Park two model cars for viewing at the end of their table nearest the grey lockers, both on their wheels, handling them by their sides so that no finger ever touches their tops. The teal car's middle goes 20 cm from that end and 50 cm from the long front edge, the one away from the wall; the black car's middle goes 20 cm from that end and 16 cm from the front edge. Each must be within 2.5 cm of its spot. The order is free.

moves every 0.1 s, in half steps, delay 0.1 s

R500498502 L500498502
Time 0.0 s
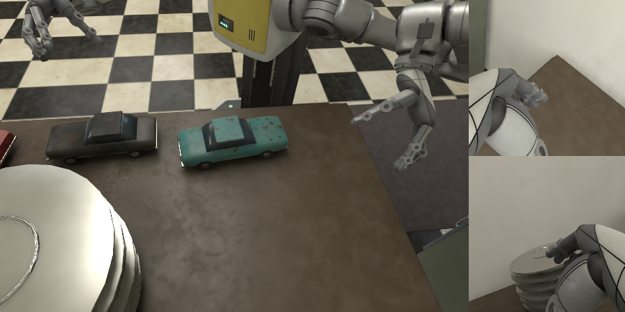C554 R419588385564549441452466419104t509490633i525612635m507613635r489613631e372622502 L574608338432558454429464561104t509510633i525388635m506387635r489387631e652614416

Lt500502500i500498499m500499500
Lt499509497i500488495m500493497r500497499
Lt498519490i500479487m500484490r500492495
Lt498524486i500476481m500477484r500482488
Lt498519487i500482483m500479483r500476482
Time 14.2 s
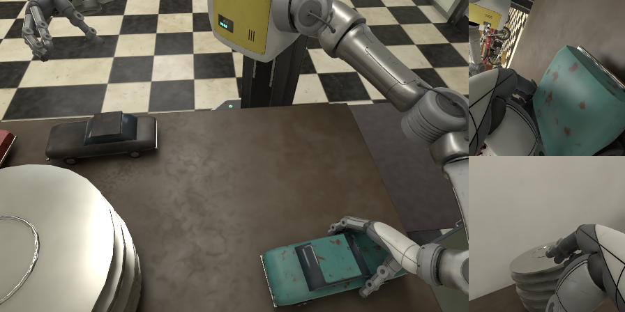C554 R419588386564549441452467419104t509490633i525612635m507613635r489613631e372622502 L566652296449585486526500403104t508516631i526382633m508390636r489391631e610610358

Lt500501499i500501500m500493498r500492499
Lt500504497i499495496m499489495r500489496
Lt499506495i499493494m499489494r499488494
L502498500t499507495i499496494m499492495r499491494
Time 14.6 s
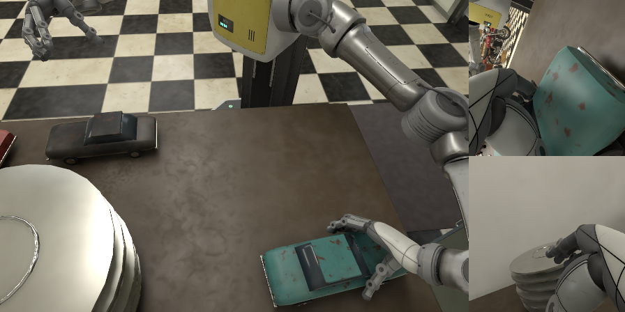C554 R419588385564549441452467419104t509490633i525612635m507613635r489613631e372622502 L566652295449585486527500404104t507523627i525376630m507380631r489380627e610610358

L504480502t499507495i500496493
L508456503t499507495i500499499r500498499
L514424503t500499501i500500502e500458498
L514402503t500495504i500502503e498444496
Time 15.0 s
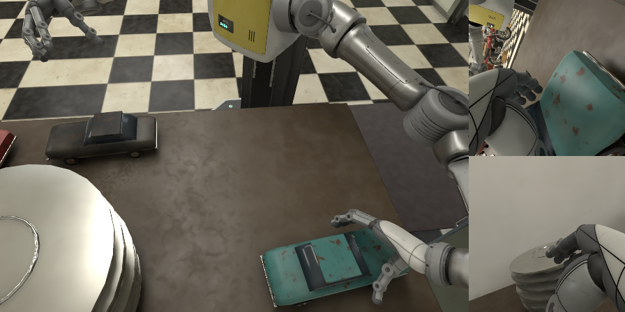C554 R419588385564549441452467419104t509490633i525612635m507613635r489613631e372622502 L568644295449585486526500404104t507530622i525374626m507375628r489374624e611606358

L501392510t501494504
L480404522
L448438539t500498500
L421474554500502502500
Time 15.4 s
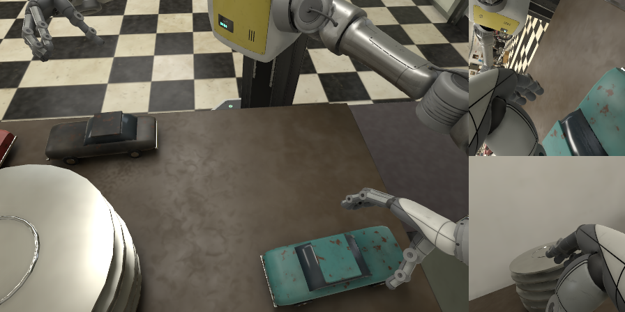C554 R419588385564549441452467419104t509490633i525612635m507613635r489613631e372622502 L564626299450585486527500404104t507523626i525375628m507375628r489375624e613596359

L407498559500504502500
L403506560
L404510562500502502500
L404510562
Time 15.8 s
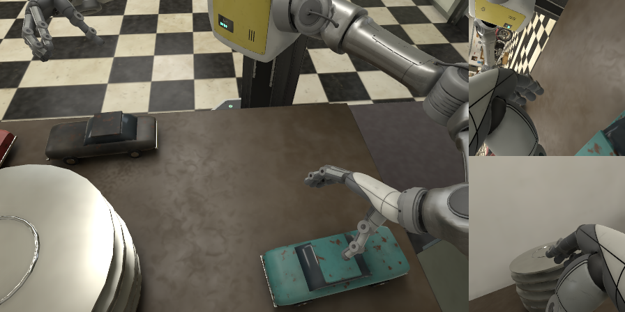C554 R419588385564549441452467419104t509490633i525612635m507613635r489613631e372622502 L545627310450585487525500403104t507522627i525376628m507375628r489375624e616596361

L404508562500502502500
L402508562
L401510560500504504500
L403510560
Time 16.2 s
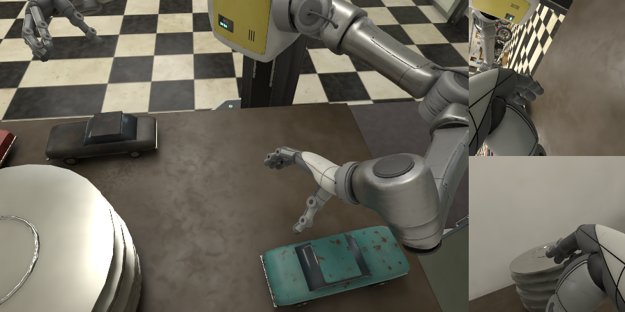C554 R419588385564549441452467419104t509490633i525612635m507613635r489613631e372622502 L525629322450585487524499403104t507522627i525376628m507375628r489375624e613600359

L403508560
L404506562500502502500
L402504562
L401502560500504502500
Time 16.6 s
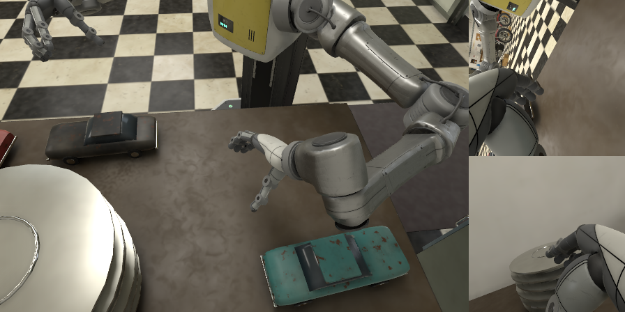C554 R419588385564549441452467419104t509490633i525612635m507613635r489613631e372622502 L506631334449585488523500403104t507522627i525376628m507375628r489375624e605605354

L401500560
L402498562
L404498562500502502500
L403496560500504502500
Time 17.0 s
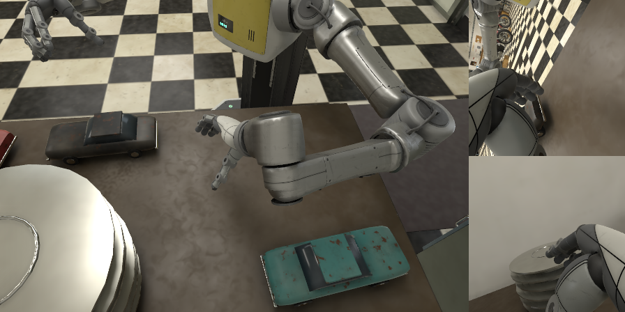C554 R419588385564549441452467419104t509490633i525612635m507613635r489613631e372622502 L487631346449585489521500402104t507522627i525376628m507375628r489375624e592609348

L401498560
L402498562
L402498562500502502500
L401498560500504502500
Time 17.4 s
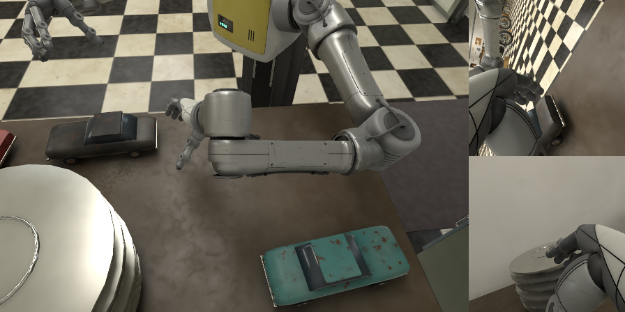C554 R419588385564549441452467419104t509490633i525612635m507613635r489613631e372622502 L467630358449585490519500402104t507522627i525376628m507375628r489375624e574611343

L401498560500504502500
L401500560500504502500
L404508562
L407518559
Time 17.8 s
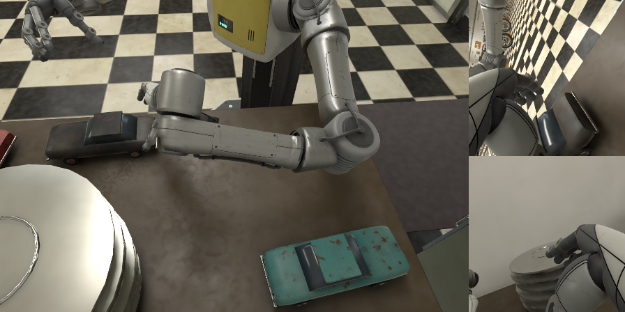C554 R419588386564549441452467419104t509490633i525612635m507613635r489613631e372622502 L447631370448585491517500401104t507522627i525376628m507375628r489375624e554612342

L423524550
L439524538
L468516521
L489506509
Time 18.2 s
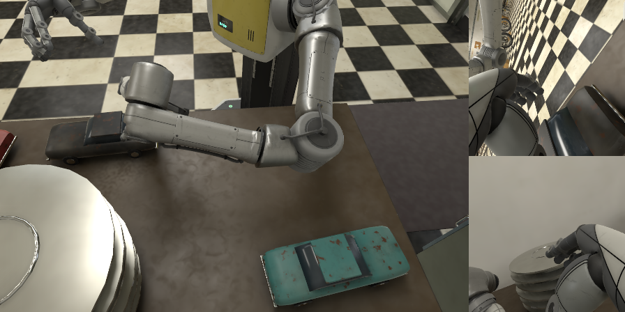C554 R418588386564549441452467419104t509490633i525612635m507613635r489613631e372622502 L435636378448585491517500401104t507522627i525376628m507375628r489375624e541614343

hold
hold
hold
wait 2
L502500500
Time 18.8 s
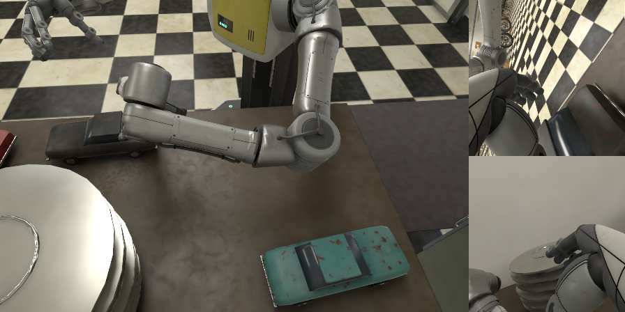C554 R418588386564549441452467419104t509490633i525612635m507613635r489613631e372622502 L434636378448585491517500401104t507522627i525376628m507375628r489375624e541614343

hold
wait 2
L502510500
L502526500
L500550502
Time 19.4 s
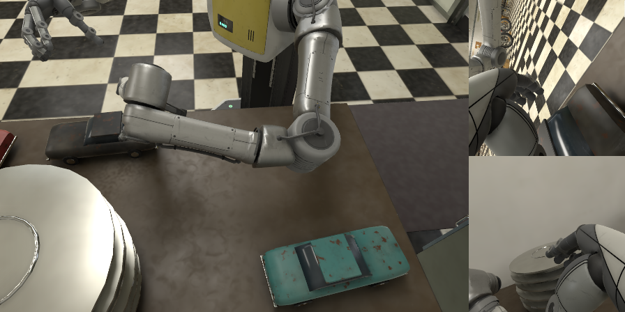C554 R418588386564549441452467419104t509490633i525612635m507613635r489613631e372622502 L434637378448585491517500401104t507522627i525376628m507375628r489375624e542616343

L500562502
L500556500
L502540500
L502524502
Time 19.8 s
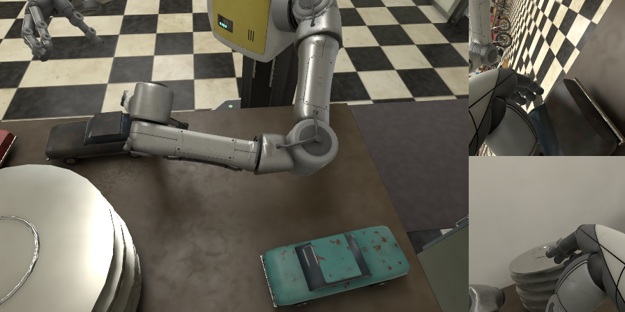C554 R418588386564549441452467419104t509490633i525612635m507613635r489613631e372622502 L434649378448585492517501401104t507522627i525376628m507375628r489375624e543622345

L502516502
hold
hold
L502498502
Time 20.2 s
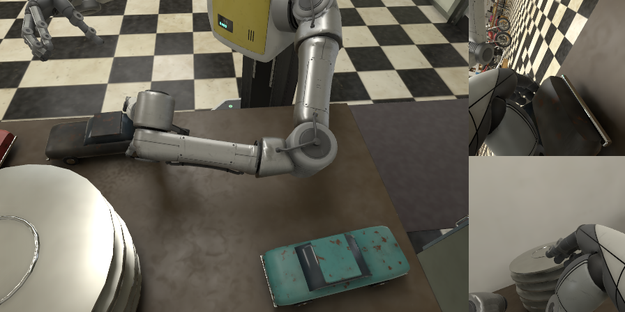C554 R418588386564549441452467419104t509490633i525612635m507613635r489613631e372622502 L434652378448585491517500401104t507522627i525376628m507375628r489375624e543623345

hold
Lt500499500i500503501m500502501r500502501
Lt501495503i500506504m500506504r500506504
Lt501492504i500509505m500509505r500509505
Lt501490506i500510506m500510506r500510506
Lt501494503i500511504m500510503r500511503
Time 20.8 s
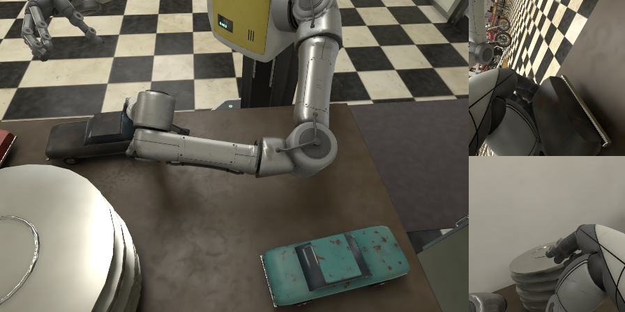C554 R418588386564549441452467419104t509490633i525612635m507613635r489613631e372622502 L434652378448585491517500401104t508516630i525383632m506383633r489382629e543623345

Lt499509496i500511502m500511501r500511502
Lt499512494i501500500m500511500r500506500
Lt498495502i500503502m500502501r500501500
Lt498477507i499513503m500504501
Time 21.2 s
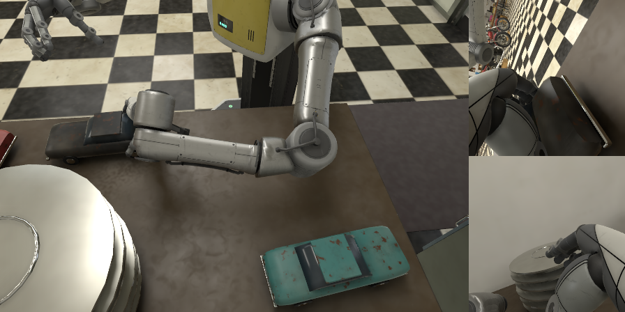C554 R418588386564549441452467419104t509490633i525612635m507613635r489613631e372622502 L434652378448585491517500401104t507525626i525388634m507395635r489394631e543623345

Lt499461509i498525504m500508501
L504500500t498466506m500509500
L516500500t500457502i499530500m500521498r500502500
L532500499t500458502i499530500r500506500
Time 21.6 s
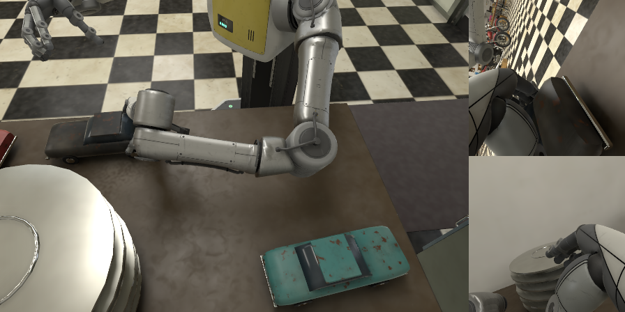C554 R418588386564549441452467419104t509490633i525612635m507613635r489613631e372622502 L434651378448585491517500401103t508514631i525394636m507395636r489393631e544623345

L556500500502502500500t499461501m499522498r500509500
L581500502t498464501i498526501m499524498r500508501
L602500500t498468501i498525501r500509501
L617500501t497470501i498524501m499523498
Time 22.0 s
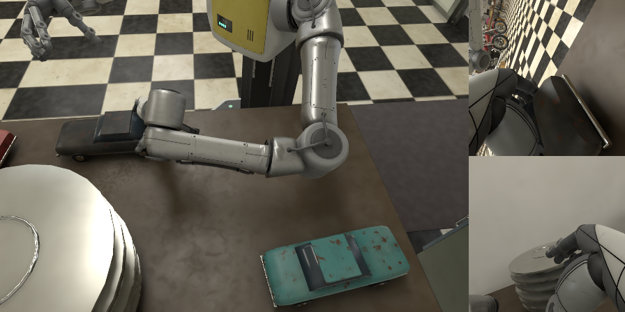C554 R418588386564549441452467419104t509490633i525612635m507613635r489613631e372622502 L445651378448585491515499401098t509510632i525396635m507394635r489394631e556623344

L623500502502500500500t497471501i498523501r500508501
L625500502t496472501
L625500502504500500500t496473501i499522501
L627500502504500500500t495474501i499522502
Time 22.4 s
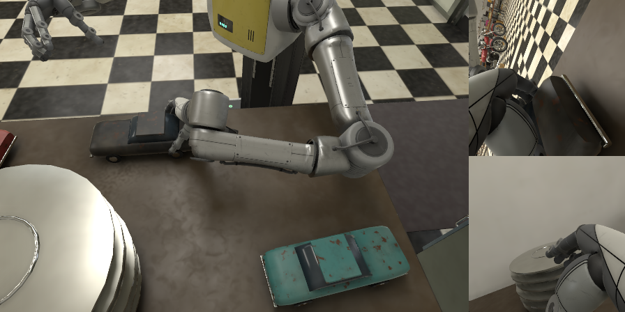C554 R418588386564549441452467419104t509490633i525612635m507613635r489613631e372622502 L469651378447585491514498401098t509510632i525396635m507394635r489394631e581620347

L625500504t495475501i499521502m499522499
L623500504t495476501e624472550
L623500504504500500500t494476501
L623500502t494476501i499522502
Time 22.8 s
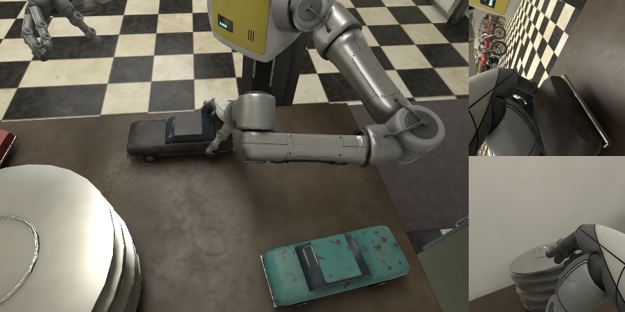C554 R418588386564549441452467419104t509490633i525612635m507613635r489613631e372622502 L493651378447585492513499401098t509510632i526396635m507394635r489394631e606614356

L625502502t494476501
L619502502502498500500t494476501
L595500503t493476501
L567500503t493476501i498523502e543416548
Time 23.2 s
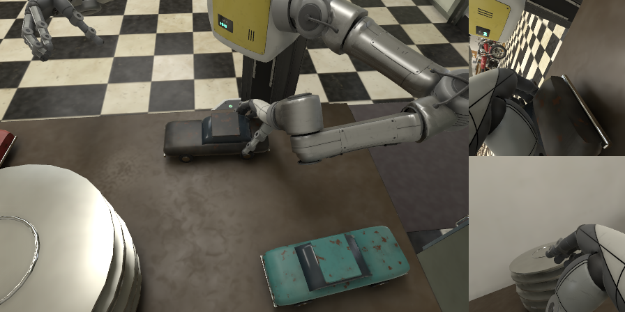C554 R419588386564549441452467419104t509490633i525612635m507613635r489613631e372622502 L516651379447585492512499401098t509510632i526396635m508394635r489394631e626596371

L552502501504500500500t493476500e526418536
L552502499t492476500i498523501e517422534
L550502501t492476500m498523498r501509502e520446536
L547500503t492477500e526490536
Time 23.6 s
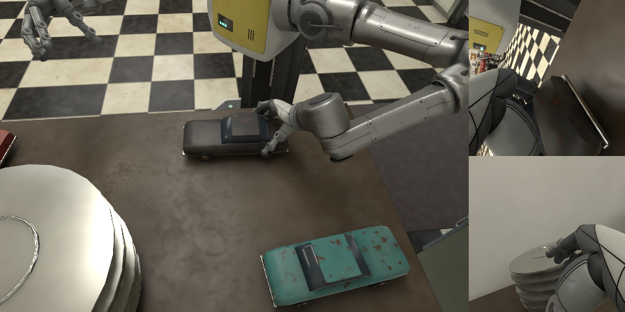C554 R418588386564549441452467419104t509490633i525612635m507613635r489613631e372622502 L526651379447585493511499401098t509509632i526396635m508394635r489394631e631581378

L547500503t491478501i499521502m499523499r501508501
L548500501t491479500m499522499r500507501
L557500502t491480500
L571502503502498500500t491479500i498522502
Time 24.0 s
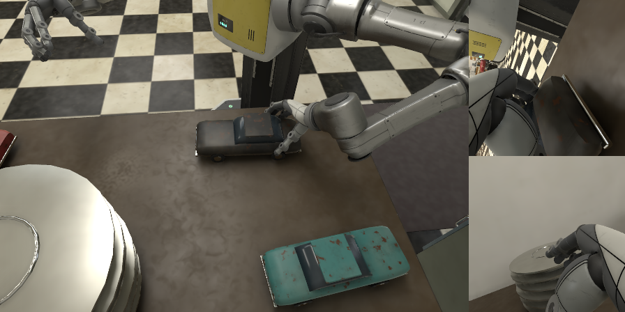C554 R419588386564549441452467419104t509490633i525612635m507613635r489613631e372622502 L534651379447585493511499401098t509510632i526396635m508394635r489394631e639590386

L581502502t491478500m498523499
L585502502504498500500t491478500i499523502r501507501
L583500502t491478500
L581500502t491478500
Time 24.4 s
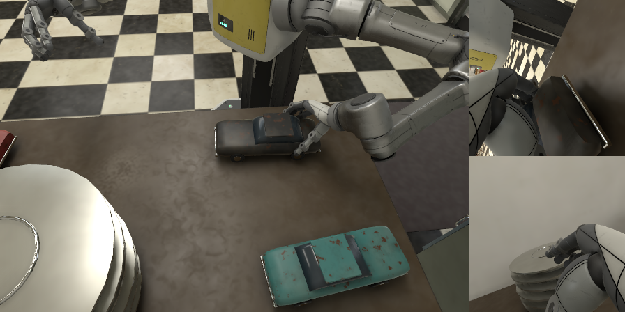C554 R419588386564549441452467419104t509490633i525612635m507613635r489613631e372622502 L549651379447584493510499401098t509509632i526396635m507394636r489393631e648601401

L577502503t491478500
L570502501502500500500t491478500e517544555
L560502502t491477500i498524501e512540545
L548500501t491477500e507526531
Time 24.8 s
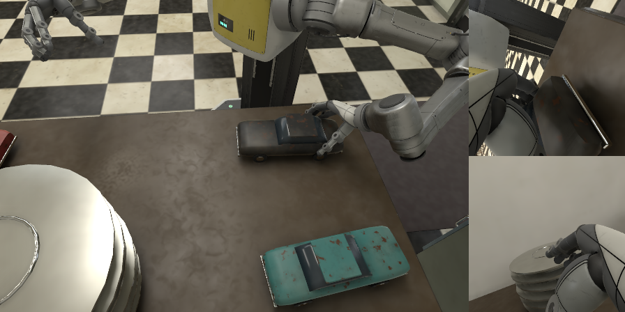C554 R418588386564549441452467419104t509490633i525612635m507613635r489613631e372622502 L563651379447584494509499400098t509509632i526396635m507394636r490393631e652608412

L534500501t491477500e506508522
Lt491477500i499522502m499523499e503504510
L508500501t491478500
Lt491478500
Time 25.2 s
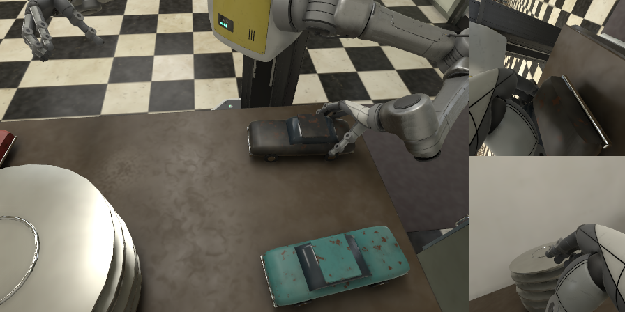C554 R419588386564549441452467419104t509490633i525612635m507613635r489613631e372622502 L568651379447585494509499400098t509509632i526396635m507394636r490393631e653610415

Lt491479500m499519499
Lt496490501i500511501m499511500r500503501
Lt500501500i500500501m500500501r500499500
Li500499500m500499500
hold
Lt500499500i500501500r500499500
L502502502t500500501m500499500r500498500
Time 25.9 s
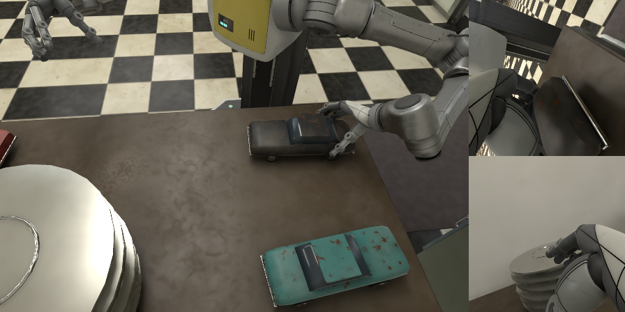C554 R419588386564549441452467419104t509490633i525612635m507613635r489613631e372622502 L569651379447585494510499400104t508512632i526392634m507392636r489392631e653609415

Lt500503500i500496501m500495500r500495500
Lt500503499i500490499m500491498r500492498
Lt500504497i499489495m499490495r500490496
Lt500505495i499488493m499490493r499491495
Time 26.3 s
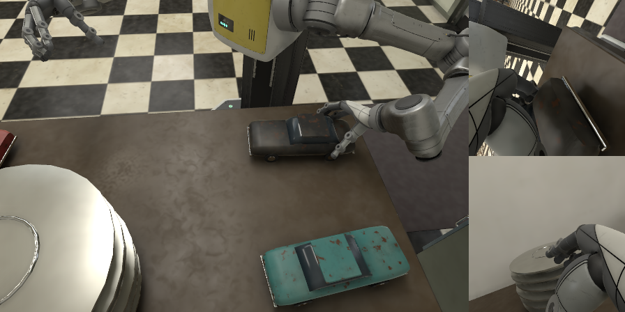C554 R419588386564549441452467419104t509490633i525612635m507613635r489613631e372622502 L569651379447585494510499400104t507520629i526383633m507385634r489385630e653610415

Lt500505495i499491494m499492494r499491494
Lt500504496i500497497m500495497r500495497
L502490502t500504498i500501500
L506476501t499505497
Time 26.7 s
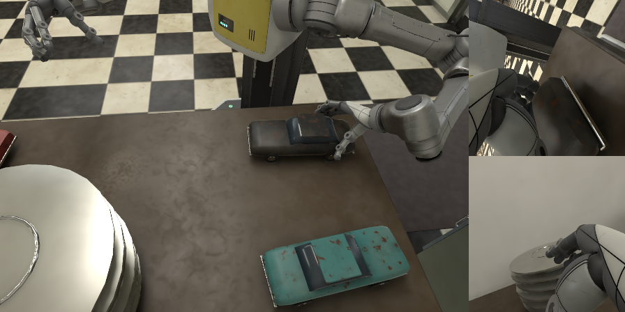C554 R419588385564549441452467419104t509490633i525612635m507613635r489613631e372622502 L569652379447585494510499400104t507529622i525375627m506375628r489375624e653610415

L510454499t500501500
L514438499t500495504
L514420497t501492505
L512410499t501495502
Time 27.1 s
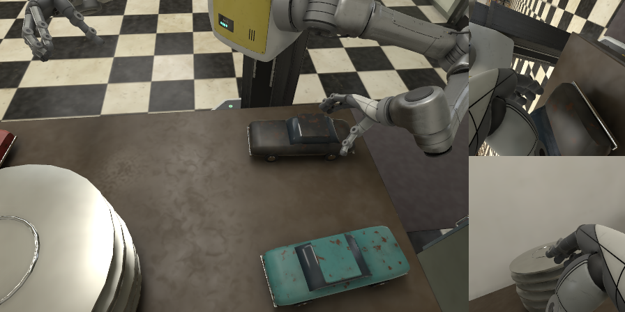C554 R419588385564549441452467419104t509490633i525612635m507613635r489613631e372622502 L571642378447585494510500401104t507526626i525375628m507375628r489375625e653607416

L506404499t500498500
L502402502
L500410502
L498424502
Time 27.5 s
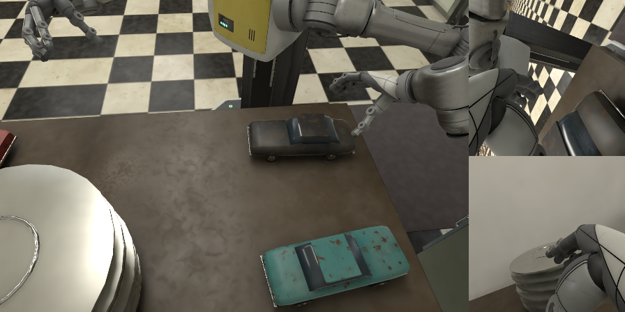C554 R419588385564549441452467419104t509490633i525612635m507613635r489613631e372622502 L573623378447585494510500401104t507522627i525375628m507375628r489375625e653602412

L498450502
L498476502
hold
hold
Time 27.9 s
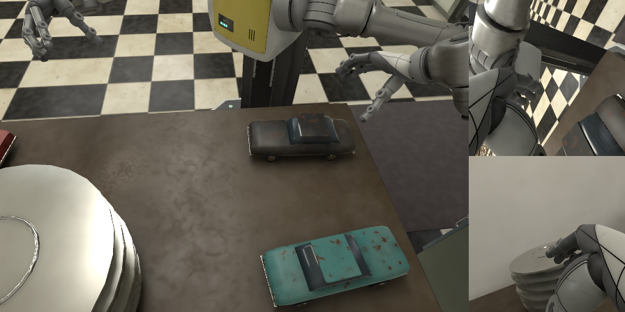C554 R419588385564549441452467419104t509490633i525612635m507613635r489613631e372622502 L573614378447585494510500401104t507522627i525375628m507375628r489375625e652600410

hold
hold
hold
L498498504
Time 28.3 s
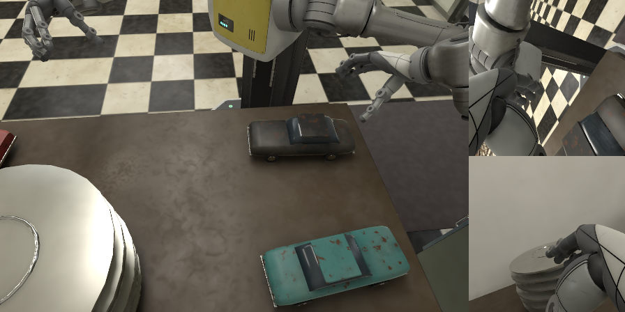C554 R419588385564549441452467419104t509490633i525612635m507613635r489613631e372622502 L573614378447585494510500401104t507522627i525375628m507375628r489375625e652600410

hold
hold
hold
hold
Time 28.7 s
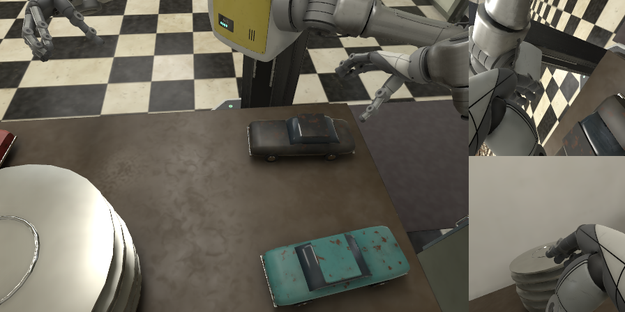C554 R419588385564549441452467419104t509490633i525612635m507613635r489613631e372622502 L572614378447585494510500401104t507522627i525375628m507375628r489375625e652600410

done
